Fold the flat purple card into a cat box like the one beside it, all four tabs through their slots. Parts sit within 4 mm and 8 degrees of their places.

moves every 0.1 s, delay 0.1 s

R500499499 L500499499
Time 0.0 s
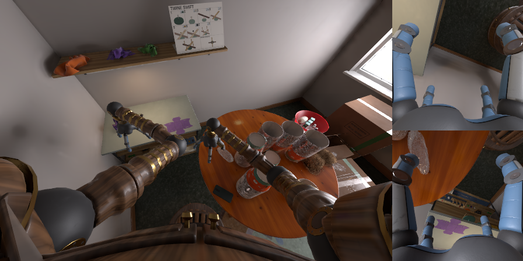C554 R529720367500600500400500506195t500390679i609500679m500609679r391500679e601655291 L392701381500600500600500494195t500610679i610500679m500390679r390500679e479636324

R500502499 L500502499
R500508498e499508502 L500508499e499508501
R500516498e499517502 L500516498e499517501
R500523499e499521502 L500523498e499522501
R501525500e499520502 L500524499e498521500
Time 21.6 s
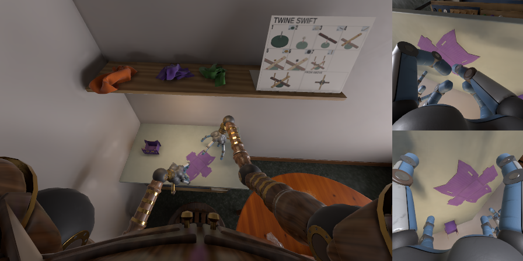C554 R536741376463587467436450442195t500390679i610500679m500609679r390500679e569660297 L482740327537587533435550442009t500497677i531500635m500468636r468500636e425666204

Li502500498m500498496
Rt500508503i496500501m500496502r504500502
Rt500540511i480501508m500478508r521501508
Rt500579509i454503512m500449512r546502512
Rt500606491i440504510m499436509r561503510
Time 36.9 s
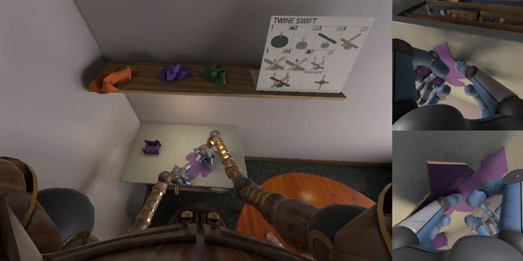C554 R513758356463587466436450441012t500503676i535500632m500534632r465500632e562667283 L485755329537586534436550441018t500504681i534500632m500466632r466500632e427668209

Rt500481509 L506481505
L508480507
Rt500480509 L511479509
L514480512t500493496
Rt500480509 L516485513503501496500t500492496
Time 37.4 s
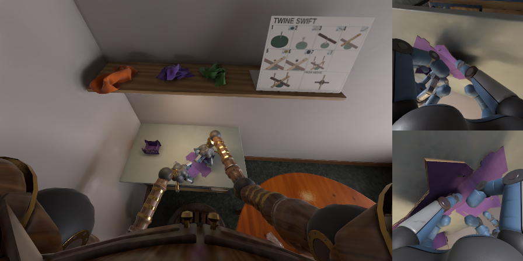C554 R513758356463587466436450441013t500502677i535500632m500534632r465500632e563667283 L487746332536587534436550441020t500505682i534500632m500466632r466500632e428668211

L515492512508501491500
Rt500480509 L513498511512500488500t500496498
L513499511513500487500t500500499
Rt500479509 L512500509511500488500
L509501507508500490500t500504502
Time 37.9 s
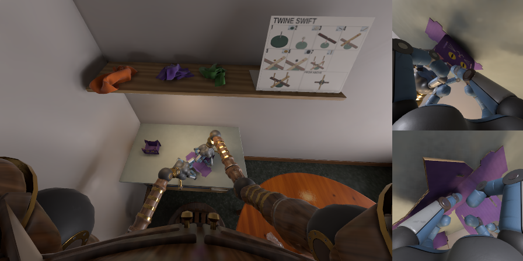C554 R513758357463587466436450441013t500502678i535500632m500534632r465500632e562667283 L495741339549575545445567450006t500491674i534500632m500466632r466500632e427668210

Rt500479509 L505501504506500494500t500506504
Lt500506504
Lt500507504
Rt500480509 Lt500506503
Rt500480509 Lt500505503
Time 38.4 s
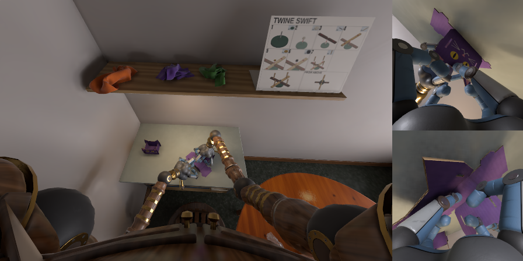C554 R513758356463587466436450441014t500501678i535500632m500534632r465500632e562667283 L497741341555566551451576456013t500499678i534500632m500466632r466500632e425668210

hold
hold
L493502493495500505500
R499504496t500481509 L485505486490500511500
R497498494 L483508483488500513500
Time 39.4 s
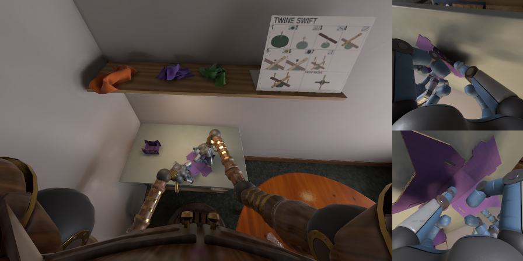C554 R513750355463587467436451441032t500482686i535500632m500534632r465500632e563669279 L485746329538586535437551442016t500501679i534500632m500466632r466500632e426667206

R520477517t500516493 L495500494
R521488519t500513494
R521494519
R522495520t500503499
R524501521
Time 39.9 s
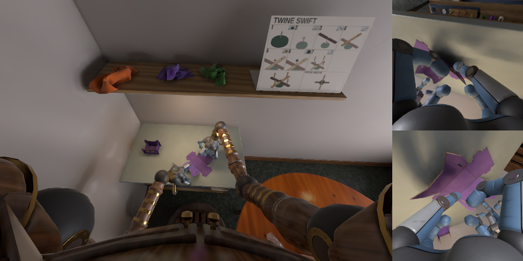C554 R524741365463587467436450441016t500499679i535500632m500534632r465500632e566665288 L483747327537586534436550442015t500500679i534500632m500466632r466500632e426666205

R525507522
R521513518
R514515511
R506510504
hold
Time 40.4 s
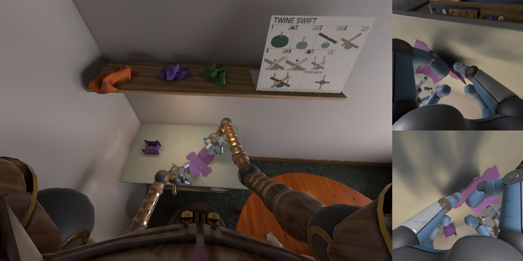C554 R534747374463586466437450441015t500500679i535500632m500534632r465500632e569660297 L483747327537586534436550442015t500500679i534500632m500466632r466500632e426666205

hold
hold
R499507498500501500500 L509501508
R497512496 L516502516
R493503493 L517497517501501499500
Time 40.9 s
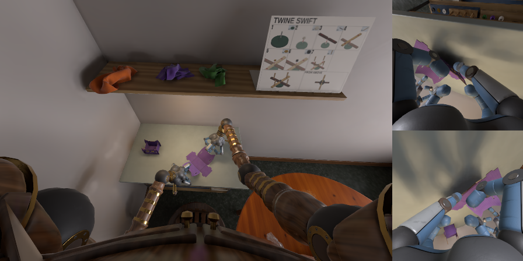C554 R534748374463587467436450442015t500500679i535500632m500534632r465500632e569660298 L484747329537586534436551442015t500500679i534500632m500466632r466500632e427667207

R489490489 L515491513
R486484486499500502500 L513488510503500497500
R485485484497500504500t500499500 L513489510504500496500
R485487484495500505500t500500499 L513492510505500495500
R485491485494500506500t500499500 L513495511506500494500
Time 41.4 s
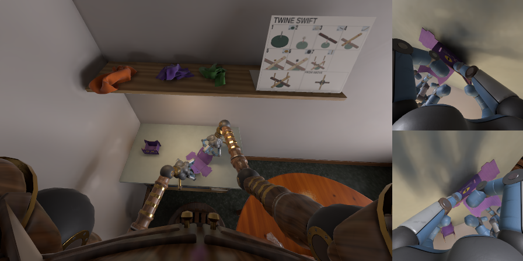C554 R528744369461585465437448443015t500500679i535500632m500534632r465500632e567663292 L492743336541584537438555444015t500500679i534500632m500466632r466500632e429669213

R485496486493500507500t500501500 L513498512507500493500
R485499486492500509500 L513500512507500492500
R488501488492500509500 L510502509506500493500
R492503491494500507500t500499500 L507503506505500495500
R495502494t500499500 L504501502503500497500
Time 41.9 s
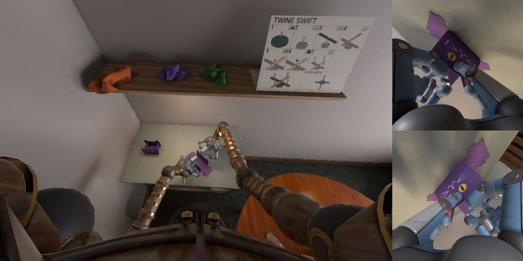C554 R519742361449573454446431451015t500500679i535500632m500534632r465500632e566662294 L500742343551573546446569451015t500500678i534500632m500466632r466500632e429670215

R498500497499500501500
hold
hold
R508497506504498496500t500501499 L496498493496498504500t500500501
R515496513508497491500 L491496487493497508500
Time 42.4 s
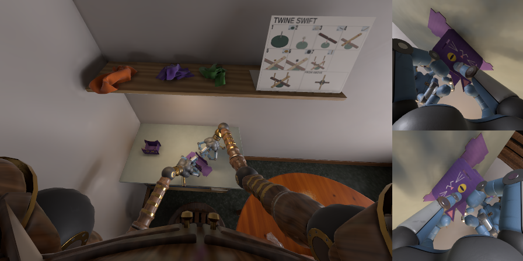C554 R518743360448572453447430452015t500499679i535500632m500534632r465500632e566662294 L500742343552572547447570452015t500500678i534500632m500466632r466500632e429670214

R517498516509498490500 L487498484492498510500
R517502515509499492500 L485502483492499509500t500497498
R515505513507500494500 L486505485493500507500t500500499
R513506512505500495500t500500501 L486506486495500505500t500501500
R516500515503500496500 L483500483496500504500
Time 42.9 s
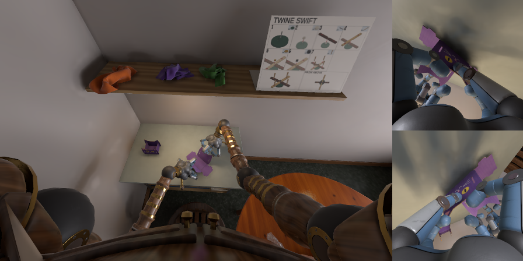C554 R527743368460584462440445442015t500500678i535500632m500534632r465500632e567662294 L493743336540583539440556443013t500498678i534500632m500466632r466500632e430669212

R520490518503501497500 L480492480497500503500
R519479513502503498500 L482481486499502501500
R516473503501505499500 L485475493499506500500
R516477494500511500500 L484478504499512501500
R518486486500516500500 L481486512500516501500
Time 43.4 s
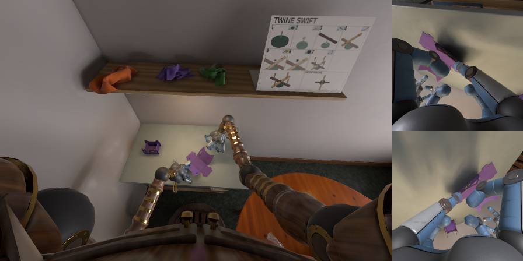C554 R537736375462587469434451444015t500500679i535500632m500534632r465500632e571662292 L483736329538586533434550444015t500501679i534500632m500466632r466500632e425667208

R518494481500518500500 L483493518500518500500
R515499478499519501500 L485498520500519500500
R512501476499519501500 L488499522500519500500
R509500475500519500500 L490499523500519500500
R507500474500519500500 L493499524500519500500
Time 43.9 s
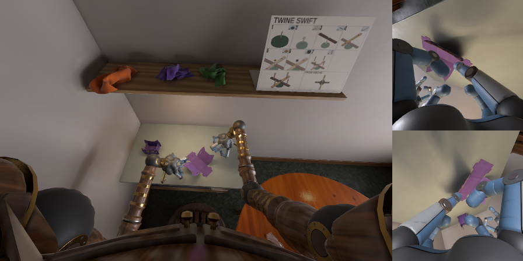C554 R545733365453587484418451470015t500500679i535500632m500534632r465500632e570671270 L475733339547586518419551471015t500501679i534500632m500466632r466500632e428672225

R506500473499519501500 L495499524500519501500
R504500473499519501500 L496499525500518501500
R502500474500518500500 L497499525500518501500
R500500474500518500500 L500499524500519501500
R498500473500519500500 L502499524500519501500
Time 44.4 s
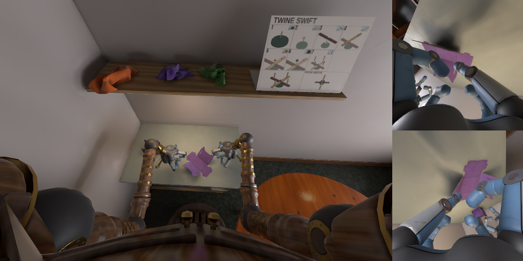C554 R547733353450587499413450498015t500500679i535500632m500534632r465500632e566675251 L473733351551586502414551498015t500501679i534500632m500466632r466500632e437676245

R496500473500519500500 L504499524500518501500
R495501474500518501500 L505499524500518501500
R493503475500518501500 L506502524500519502500
R491506475500518500500 L508505524500519502500
R489508476500519500500 L511507523500519501500
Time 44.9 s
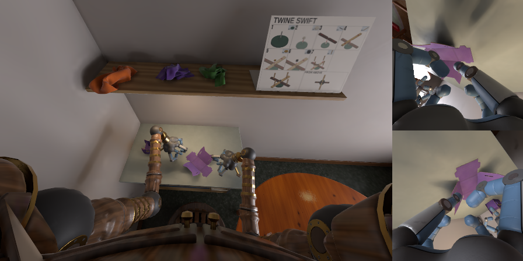C554 R544734339454587518419450531015t500500679i535500632m500534632r465500632e557674221 L476734365547586482420551532015t500501679i534500632m500466632r466500632e452671277

R488509477500519500500 L512508521501518501500
R486509478501519500500e493489460 L513508520501518501500
R485509479501518500500e496488462 L514508519501518501500
R487508482500515500500e494489470 L513506515501515501500
R490505487501512500500e497492479 L511505511501512501500
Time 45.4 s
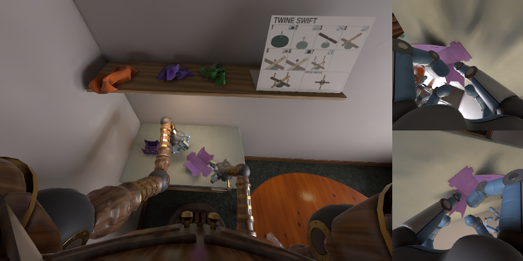C554 R538739329462587532433450555015t500500679i535500632m500534632r465500632e553669203 L482738375539586468434551555015t500501679i534500632m500466632r466500632e458664295

R493503493e501496489 L506503506
R497501497500502500500e502499498
hold
hold
R498506501 L513503485500500500500
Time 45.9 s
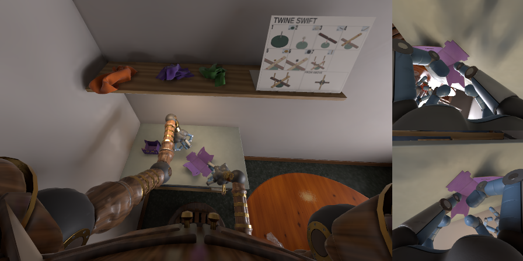C554 R535741326466587536440450563015t500500679i535500632m500534632r465500632e552667197 L484740379535587464440550562015t500501679i534500632m500466632r466500632e460661301

R495513502500499501500 L527508471
R496517501 L532512465
R500517500 L531515466500500500500
R500516499 L528521470
R499515499 L523526476
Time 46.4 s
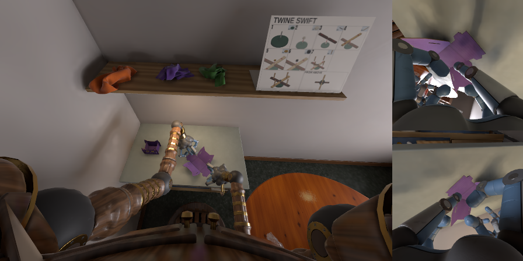C554 R534748327465586536440450562015t500500679i535500632m500534632r465500632e553668200 L498746364534587464440549563015t500501679i534500632m500466632r466500632e461667286

R499513500 L515525483
R499510500 L509520490
L503515495
L500510498
R500499499 L499505499
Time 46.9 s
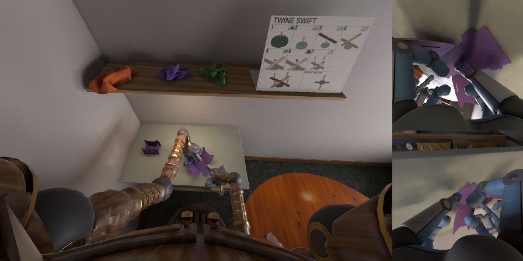C554 R534754327465586536440450562015t500500679i535500632m500534632r465500632e553668200 L504757357534587464440550562014t500499678i534500632m500466632r466500632e461668284

hold
Lt500505503
Lt500506503
R500500500 Lt500507504
R500504500 Lt500508504
R500508499 Lt500509505
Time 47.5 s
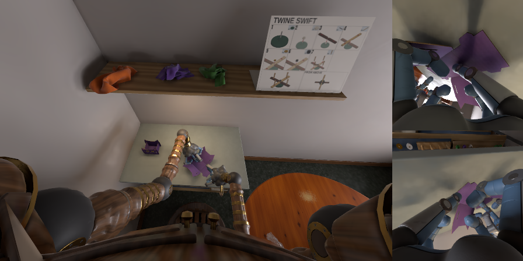C554 R534754327465586536440450562015t500500679i535500632m500534632r465500632e553668201 L504758358535587464440550562011t500496676i534500632m500466632r466500632e461668285

R500508499 Lt500510505
R500506499
R500504500 Lt500511506
R499503500
R497502502t500502498 Lt500511506
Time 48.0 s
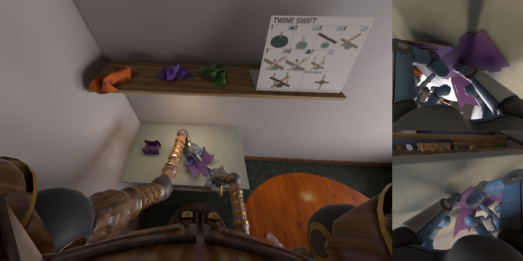C554 R534758328465586536440450562014t500501679i535500632m500534632r465500632e554669202 L504758358535587464440550562011t500497677i534500632m500466632r466500632e461668285

R495501503t500498500 Lt500513506
R495500504t500500499 Lt500513507
R495499504t500498501 Lt500514507
R496498503
R496497503t500499501 Lt500514507
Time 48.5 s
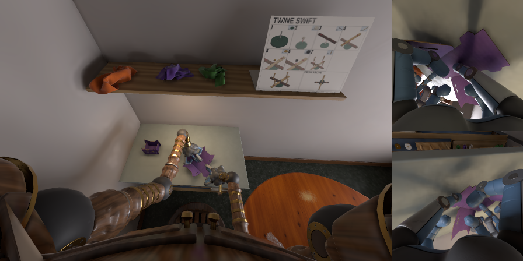C554 R532758330465587536440450562015t500500679i535500632m500534632r465500632e554669204 L504758358535587464440550562012t500498678i534500632m500466632r466500632e461668285

R497495502 Lt500515507
R496491503
R496488503 Lt500516507
R495485504t500505498 Lt500516508
R493484505t500506497 Lt500516508
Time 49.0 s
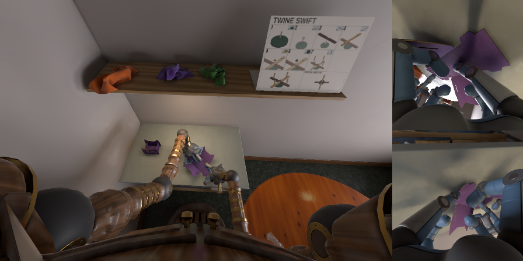C554 R531753331465587536440450562020t500494682i535500632m500534632r465500632e554669204 L504758358535586464440550562013t500498677i534500632m500466632r466500632e461668285

R491483507
R489484510t500506497e497502506 Lt500517508
R488486512502500501500t500507496 Lt500518508
R487492511506499506500t500508496
R488498511511499511500t500508495 Lt500517507
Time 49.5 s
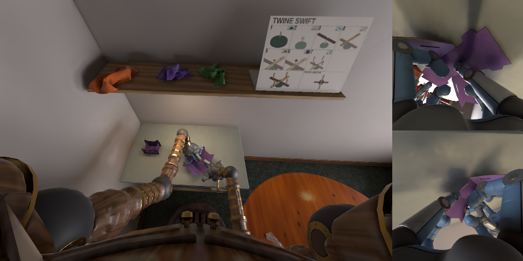C554 R527745335465586537440449562016t500499679i535500632m500534632r465500632e553670206 L504757359535587464440550562014t500499679i534500632m500466632r466500632e461668286

R490501509513500513500
R490501508513500512500t500499500 Lt500518508
R492502506510500510500t500496502
R495501504508501508500t500497502
Rt500494504
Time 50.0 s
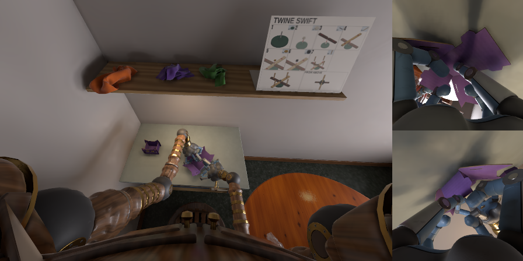C554 R522745339449568552452427549009t500506675i535500632m500534632r465500632e554669202 L504757358535586464440550562014t500499678i534500632m500466632r466500632e461668285

R500499500t500494504 Lt500518508
Lt500519508
Rt500497502
R501498499t500498501
R507490493495500495500
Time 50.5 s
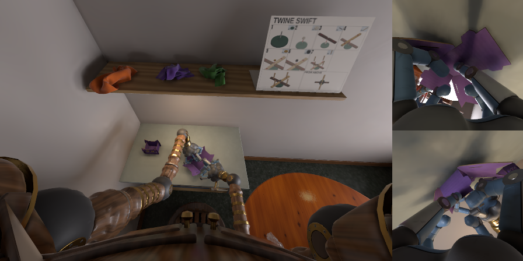C554 R522744340448566554454425547016t500499680i535500632m500534632r465500632e554669202 L504757358535586464440550562014t500500678i534500632m500466632r466500632e461668285

R513483486489500490500 L501504496
R514485485488500488500t500501499 L503499494
R512493488488500488500t500502499 L505493492
R505500495490500490500 L503489495
R497504503492500493500 L497488502t500512504
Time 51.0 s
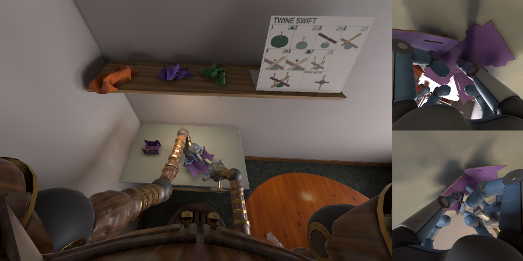C554 R528740333462583540442445560015t500500679i535500632m500534632r465500632e553669202 L505754357535587464440550563027t500513685i534500632m500466632r466500632e461669283

R487510513495500496500 L483487517500501500500
R479515520 L470488531t500490496
R475518524 L464493537t500487495e502484537
R475519524 L465499535t500487495
R481522518 L472507528t500490495
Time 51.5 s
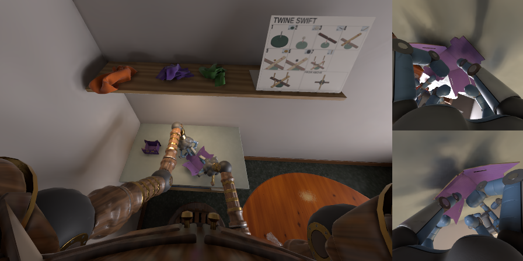C554 R519747343465587536440450563015t500500679i535500632m500534632r465500632e555672213 L493750370535586464441550563023t500508682i534500632m500466632r466500632e461665292

R488524510 L478511521t500493497
R495521504501500500500 L488507510
R499516500 L496501502
R500509498
hold
